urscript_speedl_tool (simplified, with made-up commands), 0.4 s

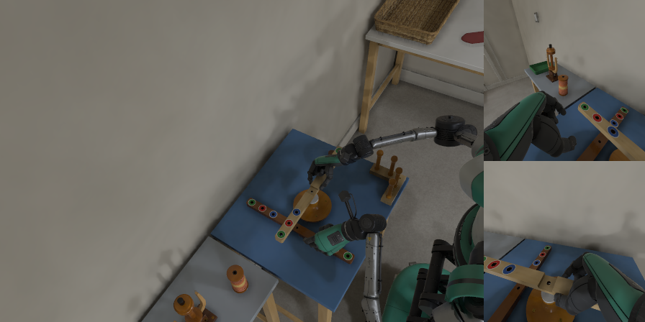R 84 1285 819, -36 81 -47, -80 -1 60, 16, tips 15 24 124, 15 66 125, 7 45 63, -10 43 56, -22 41 51. L 53 1212 583, -32 81 49, 84 0 55, 28, tips 15 -17 124, 15 -77 126, 6 -43 74, -10 -40 66, -22 -39 60. Base. Camera 1401, -12 80 59, 99 15 0

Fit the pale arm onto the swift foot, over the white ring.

right: speedl(in_tool([-0.006, -0.001, 0.007, 0.00, 0.00, 0.00]), a=5)
right: rq_move(252)
right: set_thumb([0.000, 0.000, 0.000])
right: set_index([0.000, 0.000, 0.000])
right: set_middle([0.000, 0.000, 0.000])
right: set_ring([0.000, 0.000, 0.000])
right: set_little([0.000, 0.000, 0.000])
left: speedl(in_tool([0.000, 0.000, 0.000, 0.00, 0.00, 0.00]), a=5)
left: rq_move(181)
left: set_thumb([0.000, 0.000, 0.000])
left: set_index([0.000, 0.000, 0.000])
left: set_middle([0.000, 0.000, 0.000])
left: set_ring([0.000, 0.000, 0.000])
left: set_little([0.000, 0.000, 0.000])
set_base([0.000, 0.000, 0.000])
